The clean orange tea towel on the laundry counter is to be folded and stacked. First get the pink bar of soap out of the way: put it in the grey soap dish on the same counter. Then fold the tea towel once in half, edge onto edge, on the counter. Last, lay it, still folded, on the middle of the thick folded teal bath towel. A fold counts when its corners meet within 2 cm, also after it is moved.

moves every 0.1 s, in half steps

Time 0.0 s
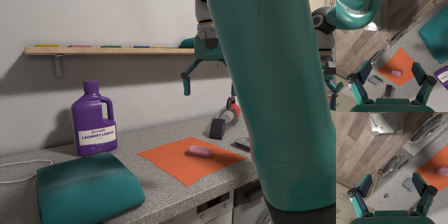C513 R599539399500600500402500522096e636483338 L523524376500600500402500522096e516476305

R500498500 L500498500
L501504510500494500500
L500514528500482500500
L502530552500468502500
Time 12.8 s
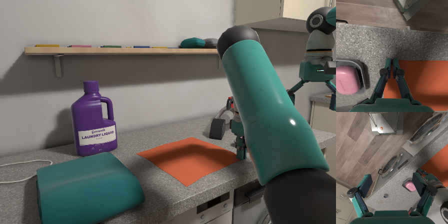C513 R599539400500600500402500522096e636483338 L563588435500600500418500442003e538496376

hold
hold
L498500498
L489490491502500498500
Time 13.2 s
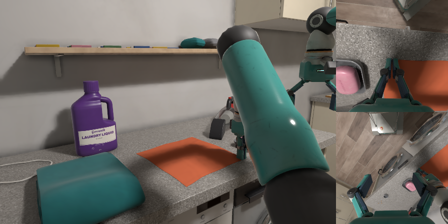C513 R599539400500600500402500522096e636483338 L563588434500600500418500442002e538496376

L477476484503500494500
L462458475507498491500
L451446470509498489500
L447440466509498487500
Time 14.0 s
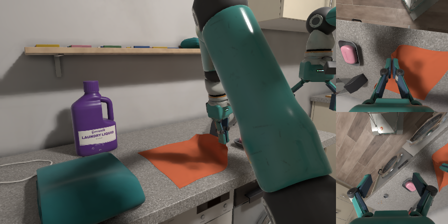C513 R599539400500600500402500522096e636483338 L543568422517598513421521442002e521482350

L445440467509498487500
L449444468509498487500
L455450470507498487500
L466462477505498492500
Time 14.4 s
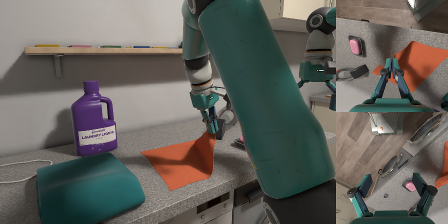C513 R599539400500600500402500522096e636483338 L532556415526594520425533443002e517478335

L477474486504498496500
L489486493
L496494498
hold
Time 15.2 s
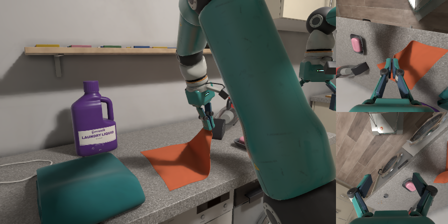C513 R599539400500600500402500522096e636483338 L529553414528594522426535442002e517477332

L500500500
hold
hold
hold
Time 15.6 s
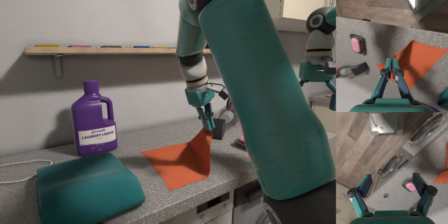C513 R599539400500600500402500522096e636483338 L529553414528594522426535442002e517477332

hold
L489504485502508498500
L475514470502514496500
L460522453502520496500
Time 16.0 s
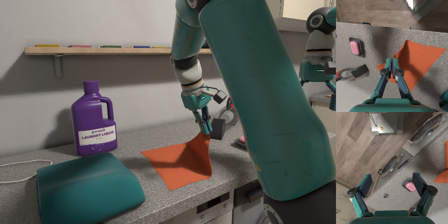C513 R599539400500600500402500522096e636483338 L526555411530593521424537447002e516477331

L451530442502526496500
L445538440503526494500
L443544445505522492500
L444546453505514492500
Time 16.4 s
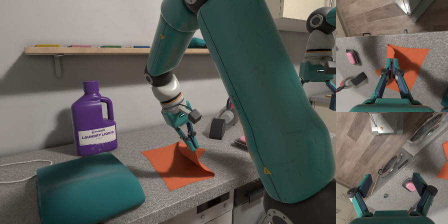C513 R599539400500600500402500522096e636483338 L513564397540590518418543463002e515477328

L449548462505506492500
L460538473503502492500
L473524484502502496500
L487512493
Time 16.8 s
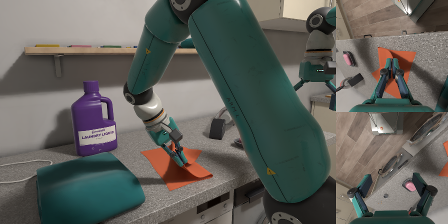C513 R599539400500600500402500522096e636483338 L505572392545587519419548466002e511479331

L498502498500500500500
hold
hold
hold
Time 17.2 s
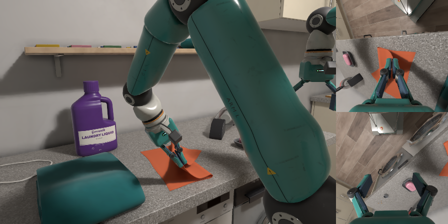C513 R599539400500600500402500522096e636483338 L505572392545587519420549466002e511480332

L496512494502500496500
L491528489503500494500
L487540487503500492500
L487544485505500490500
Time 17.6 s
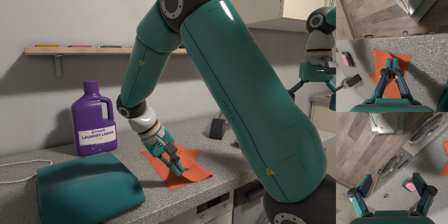C513 R599539400500600500402500522096e636483338 L503578391548585520422553467002e508482334

L489538487505500490500
L493526491
L496512494500500498500
hold
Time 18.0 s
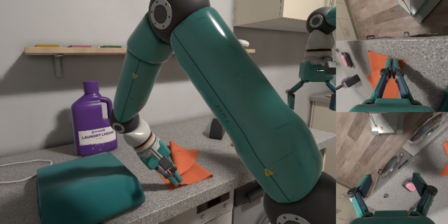C513 R599539400500600500402500522096e636483338 L502585389553582522425557468002e503485337

hold
hold
L500498500500500500524
hold
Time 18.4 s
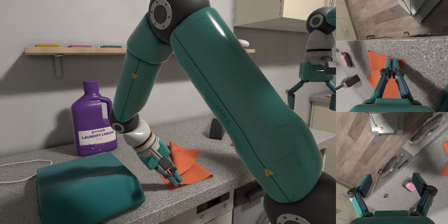C513 R599539400500600500402500522096e636483338 L502585389553582522425557468002e503485337

hold
hold
hold
hold
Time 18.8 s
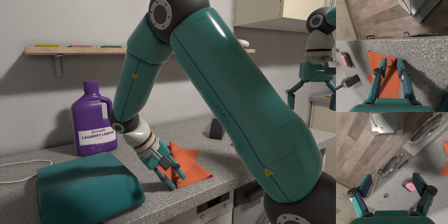C513 R599539400500600500402500522096e636483338 L502585389553582522425557468026e503485337

L498486496
L492466495
L491446507502504504500
L499434532503510512500
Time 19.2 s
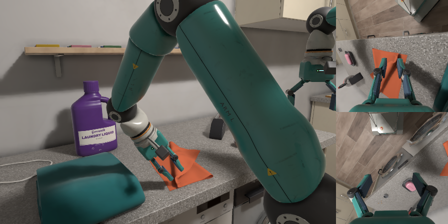C513 R599539400500600500402500522096e636483338 L500578389552582522424557469026e505483334

L513446563502518522500
R500498500 L530474592502526528500
L541492609503530532497
L546498613503532532500
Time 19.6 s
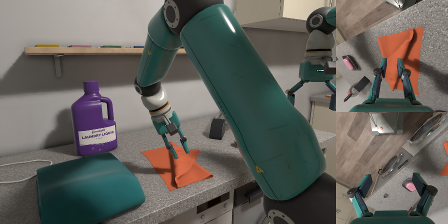C513 R599539400500600500402500522096e636483338 L507571410535592514408537488026e509483340

L546498611501532530500
L546498611501532530500
L544498613499534530500
L544496613497534530500
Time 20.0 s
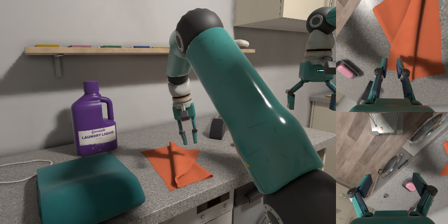C513 R599539400500600500402500522096e636483338 L517571435516599506402515512023e514491360

L543502605494532527500
L540512593494528525500
L528522570496522518500
L513528535499512508500
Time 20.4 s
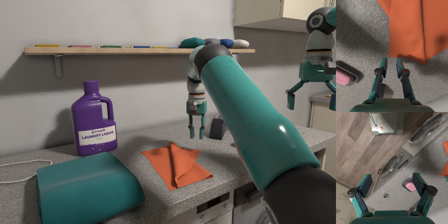C513 R599539400500600500402500522096e636483338 L525575453500600500405500530023e525505381

L501524510500504502500
L498510500
hold
hold
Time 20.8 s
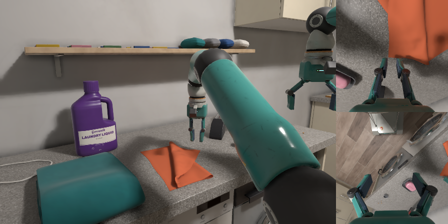C513 R599539400500600500402500522096e636483338 L525577454500600500405500531023e526508383

L500512498
L498528498
L498538498
L500538498
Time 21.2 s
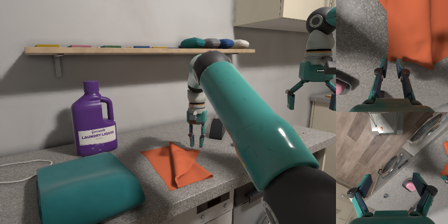C513 R599539400500600500402500522096e636483338 L525584454500600500405500531023e525509383

L500532498
L500524498
L500514500
hold
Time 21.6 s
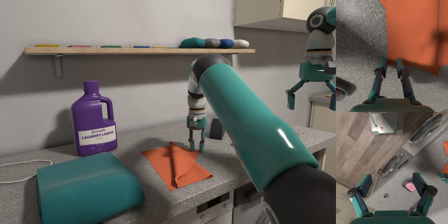C513 R599539399500600500402500522096e636483338 L525588454500600500405500531023e524510384

hold
hold
L498502500500500500490
L494502501500500500490
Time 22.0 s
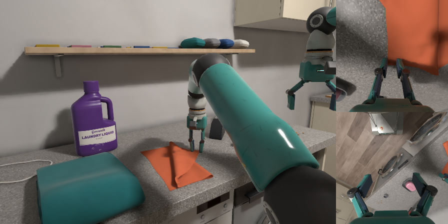C513 R599539399500600500402500522096e636483338 L524588454500600500405499531020e524510384

L490502501500500500490
L492502501498500498492
L492502501498500498494
L492502501500500500500
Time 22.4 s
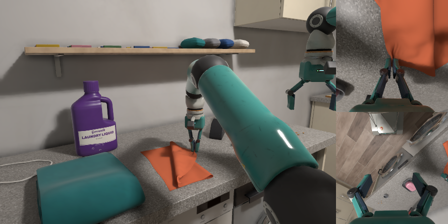C513 R599539400500600500402500522096e636483338 L523588454500600500405500531004e524512385

L494500501500500500495
hold
hold
hold
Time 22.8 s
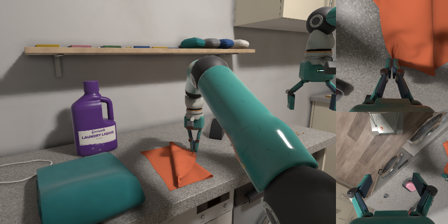C513 R599539400500600500402500522096e636483338 L522588454500600500405500531002e524512385

L494482495502492498500
L487460491503484494500
L483434485505476488500
L476420480504468482500
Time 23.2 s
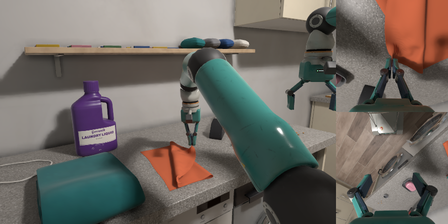C513 R599539400500600500402500522096e636483338 L519579452506600503402506517002e521507381

L464420479502460478500
L450428480502458478500
L438442483502456476500
L430454484500458476500
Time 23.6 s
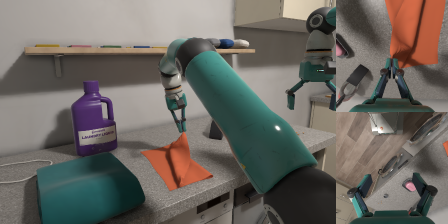C513 R599539400500600500402500522096e636483338 L508564448522597509404523485002e514503374

L423472488498462476500
L421488495498468480500
L438498497497478486500
L460498497497486490500
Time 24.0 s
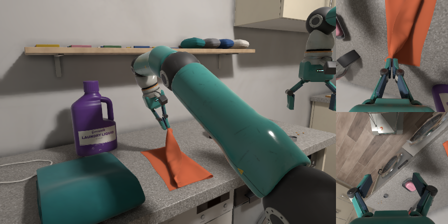C513 R599539400500600500402500522096e636483338 L494562447532594513412534467002e506509374

L480498500500492496500
hold
hold
hold
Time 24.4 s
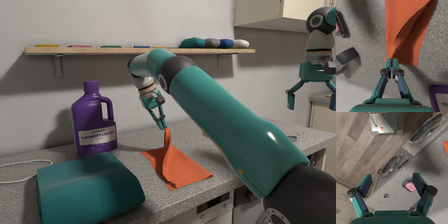C513 R599539400500600500402500522096e636483338 L491562447533593514414536464002e504512375

hold
hold
hold
hold
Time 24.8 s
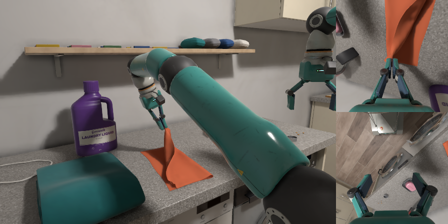C513 R599539400500600500402500522096e636483338 L491562447533593514414536464002e504512375

hold
hold
hold
hold
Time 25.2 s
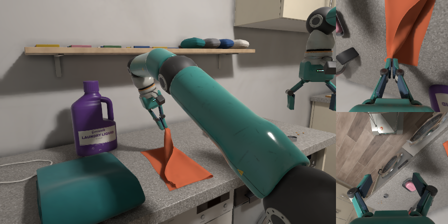C513 R599539400500600500402500522096e636483338 L491562447533593514414536464002e504512375

hold
hold
hold
L486504501506498496500
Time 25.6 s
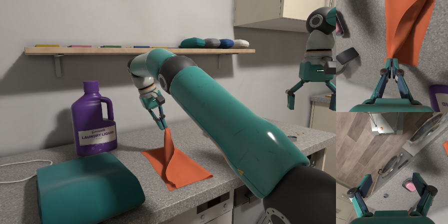C513 R599539400500600500402500522096e636483338 L491562447533593514414536464002e504512375

L470512503511498491500
L456522504517498485500
L448528506521498482500
L449534508523498484500
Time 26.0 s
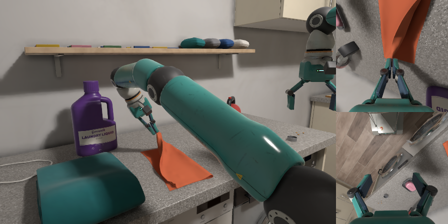C513 R599539400500600500402500522096e636483338 L481568449543586527419550468002e498517374

L456534508521498486500
L468528505517498489500
L478520504511498493500
L490510501506498497500
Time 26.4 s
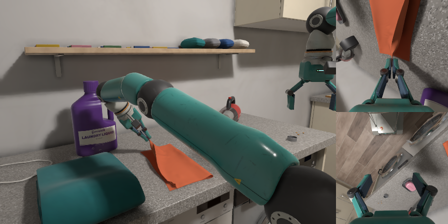C513 R599539400500600500402500522096e636483338 L475574450548580536424559473002e492525373

L498500500
hold
hold
hold
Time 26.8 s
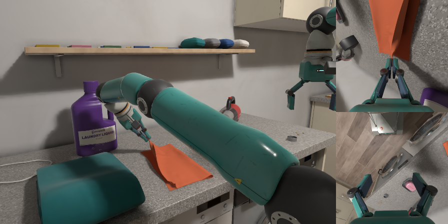C513 R599539400500600500402500522096e636483338 L475574450548580537424559473002e492524372

L498510502502500496500
L496524504505500494500
L495536506507498493500
L495538506507498493500
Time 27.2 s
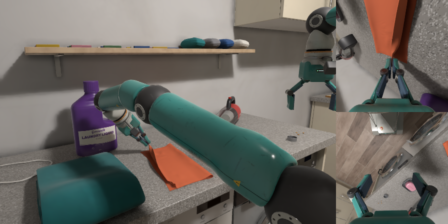C513 R599539400500600500402500522096e636483338 L474580451551576540426563475002e490528373

L496532504507498493500
L496522504
L498510502502500498500
hold
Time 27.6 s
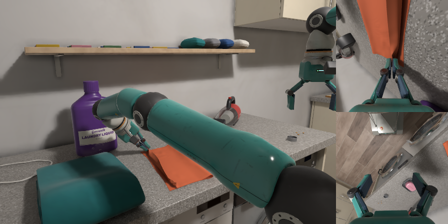C513 R599539400500600500402500522096e636483338 L474585452553573542428565476002e489532373

hold
L500496498
hold
hold
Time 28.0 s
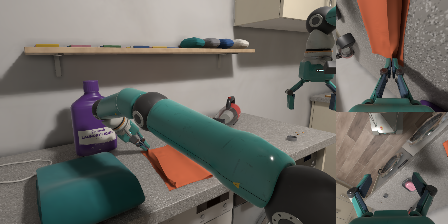C513 R599539400500600500402500522096e636483338 L474585452553573542428565476002e489532373

hold
hold
L500498498500500500524
hold
